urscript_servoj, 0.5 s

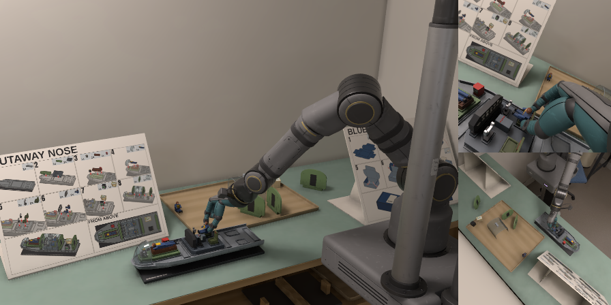R joints -82 39 -35 113 25 -5 45, 398 383 76, 1 41 -91, 100 -1 1, 7, tips 14 26 104, 13 53 105, 6 37 53. Torso joints 577. Base. Camera -670 864 710, 84 -42 -34, -44 -90 2
servoj([-1.4389, 0.6771, -0.6022, 1.9645, 0.4381, -0.0794, 0.7796])
rq_move(233)
set_thumb([0.014, 0.026, 0.104])
set_index([0.013, 0.053, 0.105])
set_middle([0.006, 0.037, 0.053])
set_torso([0.577])
set_base([0.000, 0.000, 0.0000])

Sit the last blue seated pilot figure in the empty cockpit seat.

rq_move(209)
set_thumb([0.013, 0.020, 0.104])
set_index([0.013, 0.058, 0.105])
set_middle([0.005, 0.037, 0.061])
